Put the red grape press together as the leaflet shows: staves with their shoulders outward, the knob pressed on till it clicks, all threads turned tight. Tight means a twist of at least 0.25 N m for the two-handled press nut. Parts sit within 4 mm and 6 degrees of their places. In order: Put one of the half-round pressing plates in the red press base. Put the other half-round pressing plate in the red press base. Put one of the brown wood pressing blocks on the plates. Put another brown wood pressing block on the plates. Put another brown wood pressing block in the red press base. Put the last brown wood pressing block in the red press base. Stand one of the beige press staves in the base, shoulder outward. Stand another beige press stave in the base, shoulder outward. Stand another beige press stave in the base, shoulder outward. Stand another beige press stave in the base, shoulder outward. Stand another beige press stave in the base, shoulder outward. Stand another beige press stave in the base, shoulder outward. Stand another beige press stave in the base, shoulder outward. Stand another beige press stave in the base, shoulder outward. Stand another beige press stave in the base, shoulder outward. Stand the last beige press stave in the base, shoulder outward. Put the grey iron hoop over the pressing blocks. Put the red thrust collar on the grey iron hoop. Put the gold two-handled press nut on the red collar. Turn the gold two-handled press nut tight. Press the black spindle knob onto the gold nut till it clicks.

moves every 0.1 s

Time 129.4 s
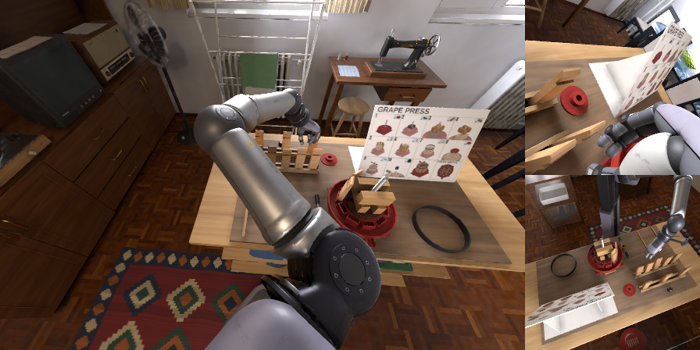C553 R544624382497600494597504522017t513525604i520554606m505555605r492534556e483558317 E454553

R443504541500454505500
R443504541500454505500e510486502
R444505541499455505500
R444506541499455505500
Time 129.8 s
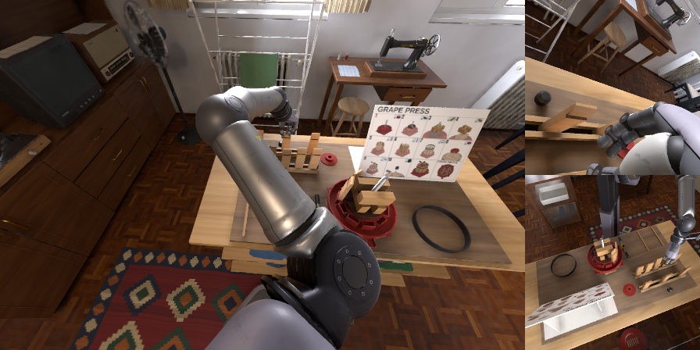C553 R523626397496599491570510571017t513525604i520554606m505555605r492534556e486553317 E454553

R443507540498455504500
R444509540498455504500
R446513537498456504500
R456521531498463503500
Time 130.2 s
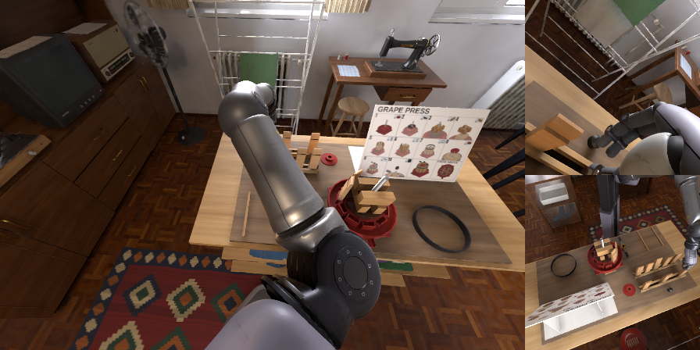C553 R505630410498599486527514595017t513525604i520554606m505555605r492534556e494554323 E454553

R467527523498472503500
R481527513499483502500
R491523505
R498514500
